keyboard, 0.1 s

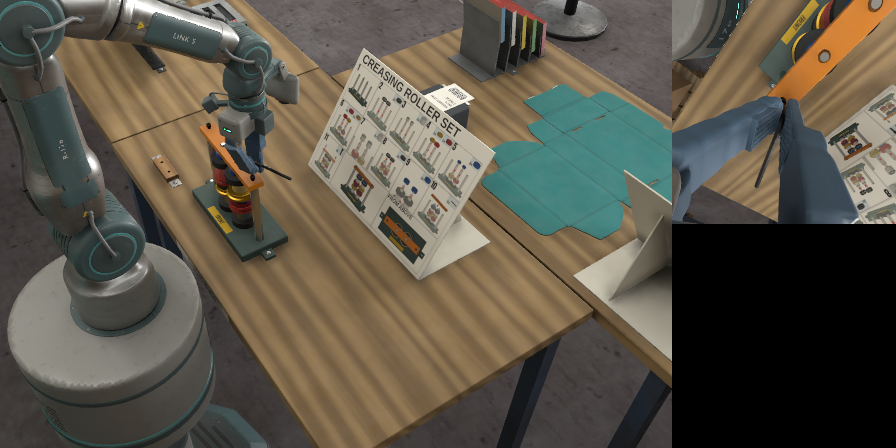R -157 892 1028, -1 100 0, 53 1 85, 4. Base. Camera 1111, 0 71 70, 100 0 0

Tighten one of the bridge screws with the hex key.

> w1 q12 x4
